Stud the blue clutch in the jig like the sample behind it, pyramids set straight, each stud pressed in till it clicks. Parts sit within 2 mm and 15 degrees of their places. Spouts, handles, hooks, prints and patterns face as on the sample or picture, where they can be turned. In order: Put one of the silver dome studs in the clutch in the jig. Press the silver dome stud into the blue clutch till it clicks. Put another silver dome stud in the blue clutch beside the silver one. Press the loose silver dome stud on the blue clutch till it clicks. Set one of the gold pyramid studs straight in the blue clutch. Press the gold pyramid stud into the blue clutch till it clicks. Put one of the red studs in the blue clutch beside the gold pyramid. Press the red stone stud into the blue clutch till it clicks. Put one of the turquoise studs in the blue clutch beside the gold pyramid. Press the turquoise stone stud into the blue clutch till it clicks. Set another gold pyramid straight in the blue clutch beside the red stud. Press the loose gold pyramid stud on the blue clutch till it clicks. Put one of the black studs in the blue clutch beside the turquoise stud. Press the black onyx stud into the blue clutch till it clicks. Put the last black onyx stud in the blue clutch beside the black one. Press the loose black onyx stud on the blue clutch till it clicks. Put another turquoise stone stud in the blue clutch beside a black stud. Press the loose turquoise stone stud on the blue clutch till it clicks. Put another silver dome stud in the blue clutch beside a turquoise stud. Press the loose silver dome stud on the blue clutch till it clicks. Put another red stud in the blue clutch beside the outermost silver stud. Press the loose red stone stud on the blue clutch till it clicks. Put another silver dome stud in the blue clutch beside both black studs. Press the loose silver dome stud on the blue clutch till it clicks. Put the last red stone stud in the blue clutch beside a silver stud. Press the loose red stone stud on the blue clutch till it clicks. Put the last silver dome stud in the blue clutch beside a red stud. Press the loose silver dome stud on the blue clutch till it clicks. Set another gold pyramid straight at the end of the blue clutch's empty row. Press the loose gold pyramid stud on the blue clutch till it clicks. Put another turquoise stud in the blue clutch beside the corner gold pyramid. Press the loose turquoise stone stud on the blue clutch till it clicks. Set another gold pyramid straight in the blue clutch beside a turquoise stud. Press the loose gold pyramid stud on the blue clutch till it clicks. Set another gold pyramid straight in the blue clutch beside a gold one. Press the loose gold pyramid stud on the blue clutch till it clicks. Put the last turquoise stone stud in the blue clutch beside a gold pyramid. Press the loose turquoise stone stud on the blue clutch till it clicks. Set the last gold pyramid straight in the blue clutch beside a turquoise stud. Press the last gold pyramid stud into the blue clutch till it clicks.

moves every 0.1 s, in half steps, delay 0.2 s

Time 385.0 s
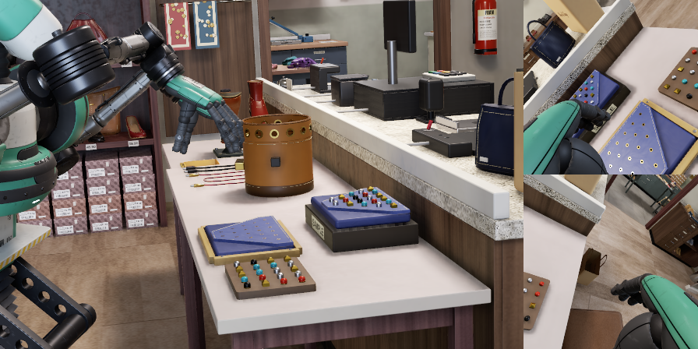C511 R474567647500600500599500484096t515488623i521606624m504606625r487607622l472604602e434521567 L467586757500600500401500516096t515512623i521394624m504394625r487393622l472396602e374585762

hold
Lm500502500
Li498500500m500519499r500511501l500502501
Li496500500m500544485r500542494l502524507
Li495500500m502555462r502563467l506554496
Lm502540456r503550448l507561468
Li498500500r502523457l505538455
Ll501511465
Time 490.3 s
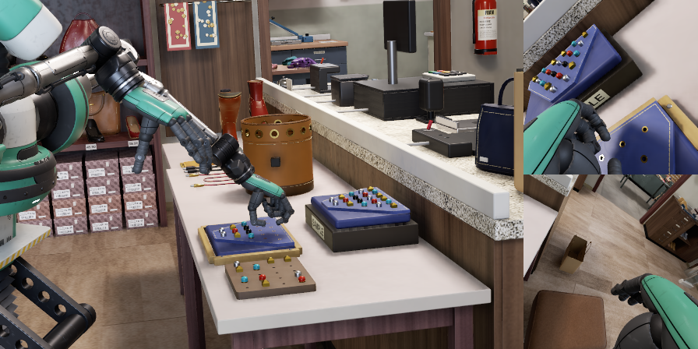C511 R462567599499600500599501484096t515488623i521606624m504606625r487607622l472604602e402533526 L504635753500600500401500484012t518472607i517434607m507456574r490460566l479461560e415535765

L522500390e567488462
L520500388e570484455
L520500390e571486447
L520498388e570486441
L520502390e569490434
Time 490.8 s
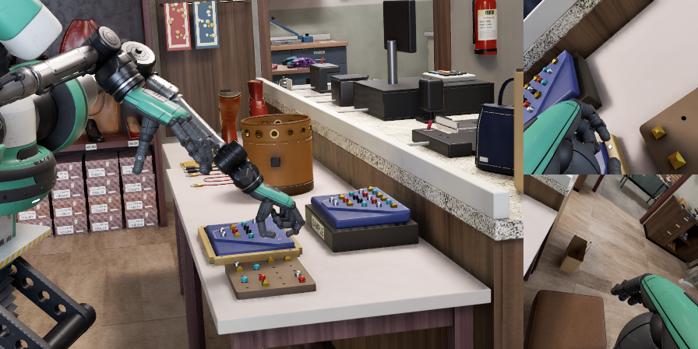C511 R462567599499600500599501484096t515488623i521606624m504606625r487607622l472604602e402533526 L509636725500600501401500483012t518472606i517434607m507456574r490460566l479461560e428536758

L522498390
L520498392
L519500394
L521502398
L516510411
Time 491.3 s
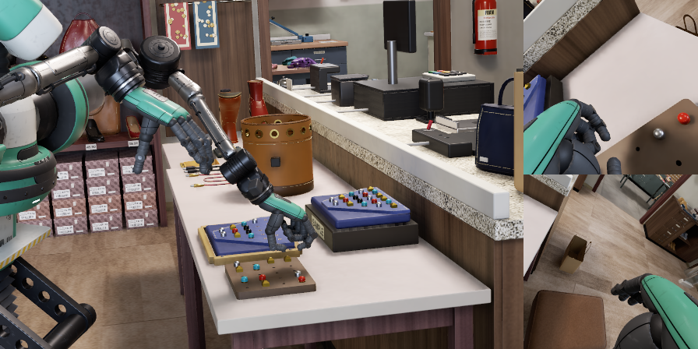C511 R463567599499600500599501484096t515488623i521606624m504606625r487607622l472604602e402533526 L514635697500600500401500483012t518472606i517434607m507456574r490460566l479461560e445533741

L513520433
L507526459
L503522480
L501514496
hold
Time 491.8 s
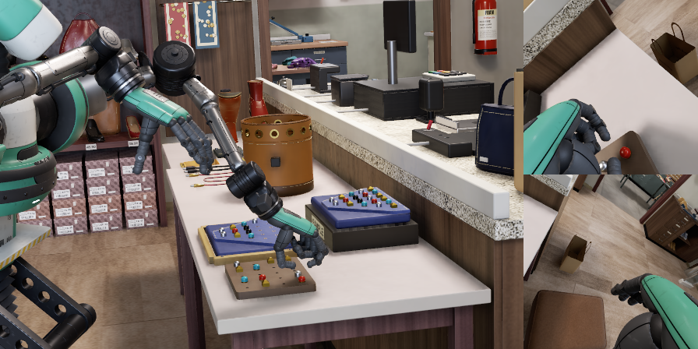C511 R463567598499600500599501484096t515488623i521606624m504606625r487607622l472604602e402533526 L518639676500600500401500483012t518472606i517434607m507456574r490460566l479461560e454536726

L500502502
hold
hold
L500504500
L498508500
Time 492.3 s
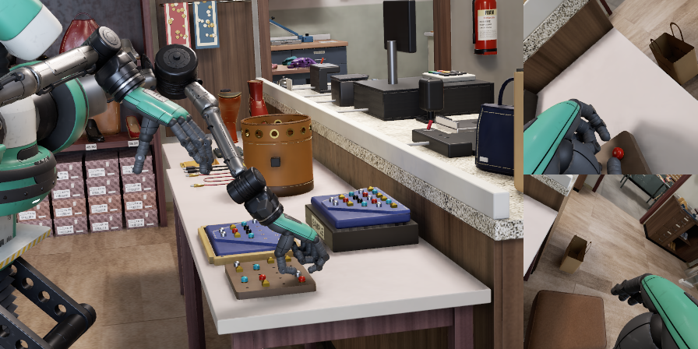C511 R463567599499600500599501484096t515488623i521606624m504606625r487607622l472604602e402533526 L518641676500600500401500484012t518472606i517434607m507456574r490460566l479461560e455538725

hold
L500502500
hold
hold
hold
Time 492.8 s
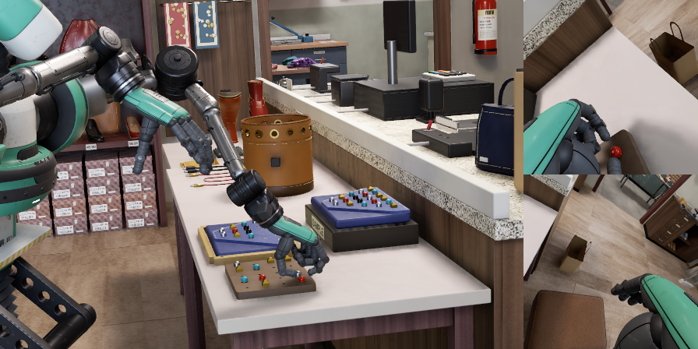C511 R463567599499600500599501484096t515488623i521606624m504606625r487607622l472604602e402533526 L518642676500600500401500483012t518472606i517434607m507456574r490460566l479461560e455539725

L498500500
L498500500500502498500
L498496500
L500490498502500500500
hold
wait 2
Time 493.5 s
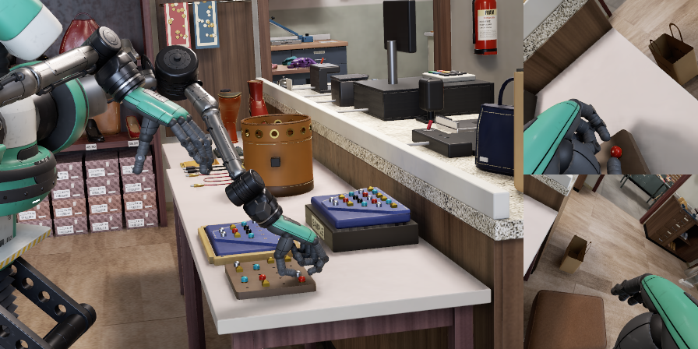C511 R463567599499600500599501484096t515488623i521606624m504606625r487607622l472604602e402533526 L518642676500600500401500484012t518472606i517434607m507456574r490460566l479461560e455538725

L500498500500508500500
L500498500500514500500
L500498500500520500500
L500500500500524500500
L500500500498530500500
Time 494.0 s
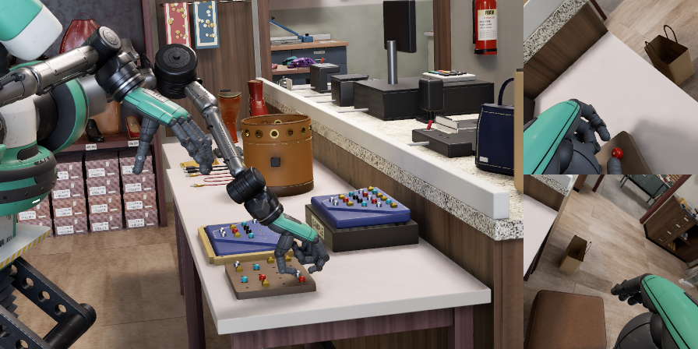C511 R463567599499600500599501484096t515488623i521606624m504606625r487607622l472604602e402533526 L518641675500600501400500490012t518472606i517434607m507456574r490460566l479461560e455537725

L500500500498532500500
L500498500500532500500
L500498500500532500500
L500500500500530500500
L500500500498528500500
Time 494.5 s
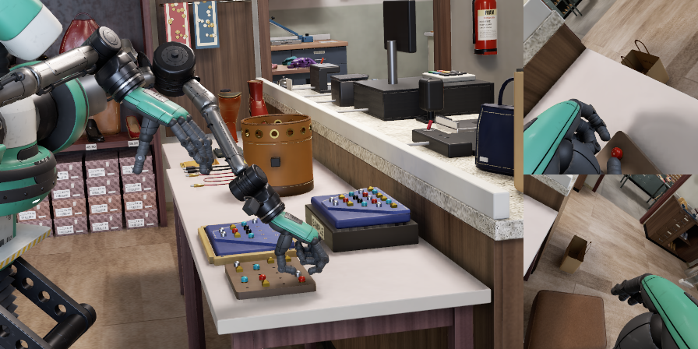C511 R463567599499600500599501484096t515488623i521606624m504606625r487607622l472604602e402533526 L518641675500600501401500516012t518472606i517434607m507456574r490460566l479461560e453536728

L500498500498524500500
L500498500500518500500
L500500500500510500500
hold
hold
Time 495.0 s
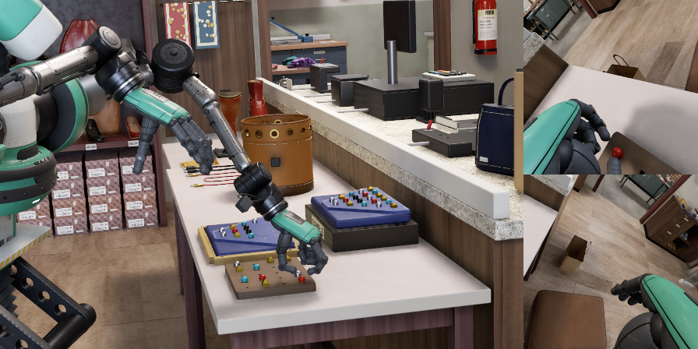C511 R463567599499600500599501484096t515488623i521606624m504606625r487607622l472604602e402533526 L518641675501600500407501536012t518472606i517434607m507456574r490460566l479461560e453535729

hold
L500510498
L500520498
L500522500500500502500
L500514500
hold
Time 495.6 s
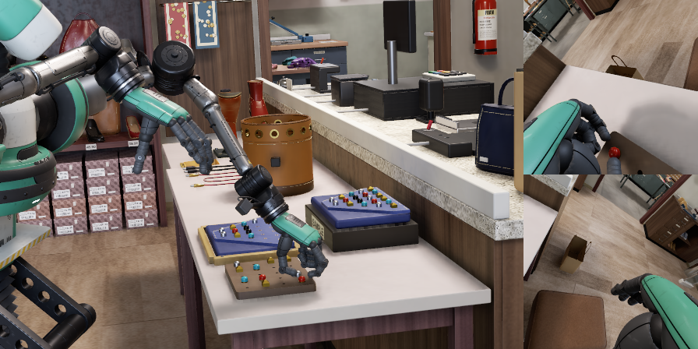C511 R462567599499600500599501484096t515488623i521606624m504606625r487607622l472604602e402533526 L518643675501600500407500537012t518472606i517434607m507456574r490460566l479461560e453537729

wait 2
L500500500
Lt500498500i500502500
Lt500496500i501504500
Lt500496500i501504500
Lt500497500i500504501
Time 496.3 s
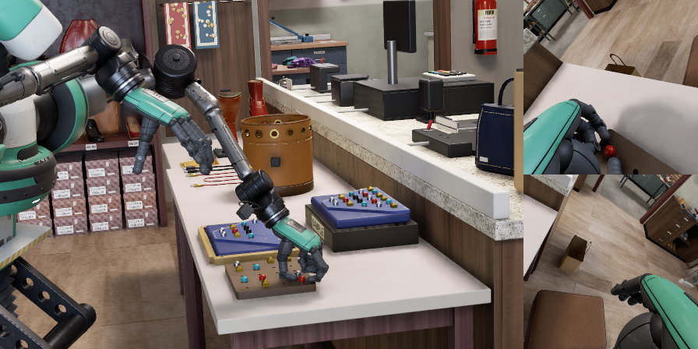C511 R463567599499600500599501484096t515488623i521606624m504606625r487607622l472604602e402533526 L518645675500600500407500537012t518472606i517434607m507456574r490460566l479461560e454538728

Lt500498500i500504501
Lt500498500i500505500
Lt500498500i501505500
Lt500502500i500501500
Lt500499499i500502499l500500499
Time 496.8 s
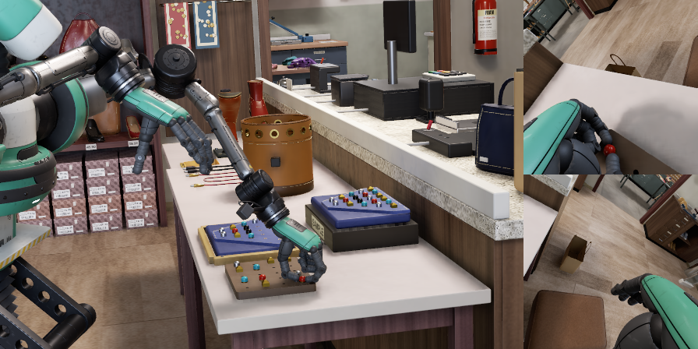C511 R462567599499600500599501484096t515488623i521606624m504606625r487607622l472604602e402533526 L518645675500600500407500537004t518467606i518440608m507456574r490460566l479461560e454538728

Lt501496497i501504497m500500497r500500498l500500497
Lt501494497i501505497r500500497l501500497
L500492500m500500497r500500497
L500482502t500494498i501506498m500500497r500500497l501499497
L499466504500496500500m500500497r500500497
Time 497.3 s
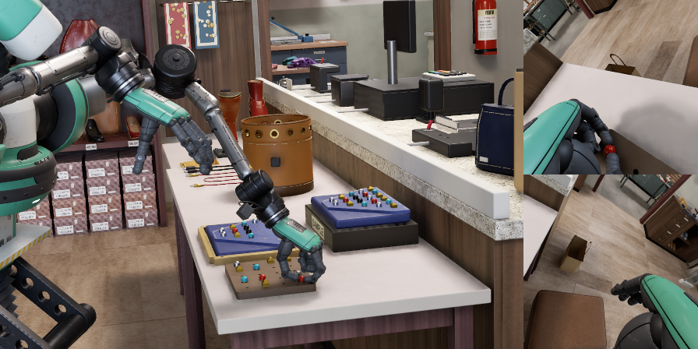C511 R463567599499600500599501484096t515488623i521606624m504606625r487607622l472604602e402533526 L518645675500600500407500537003t518467606i519442607m507456572r490460564l479461558e454538728

L496454513500492500500m500500497r500500497l500500498e484474522
L492452539500490500500i501506497m500500497r500500497l500500498e468474545
L483460568500488500500e460476556
L479476594500486500500m500500497r500499498l500499498e453482563
L475492603500486500500e446494570
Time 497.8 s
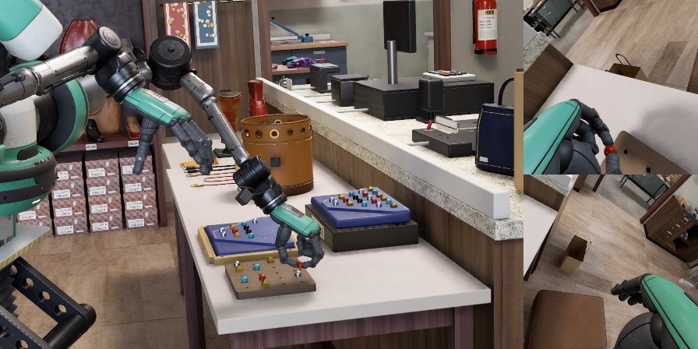C511 R463567598499600500599501484096t515488623i521606624m504606625r487607622l472604602e402533526 L518637678500600500406500533002t518466606i519442608m507456567r490460560l479461554e450533733

L475498605500486500500
L475500605500486500500m500499498r499499499l500499499
L475500605502486502500
L476500608502486502500
L477498606500486500500r500499499l500499499
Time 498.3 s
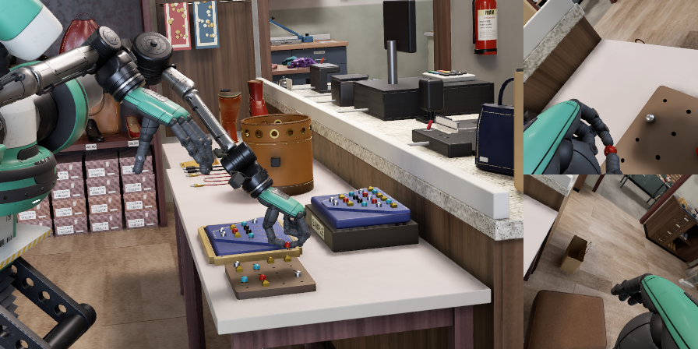C511 R463567599499600500599501484096t515488623i521606624m504606625r487607622l472604602e402533526 L512634704501600500402501521003t518466606i519442608m507456564r490459557l479459552e437531750

L475500605500486500500
L475500605500486500500
L476500608502486500500e461482516
L476498608502486500500e471470505
L476498610502486500500e482466497
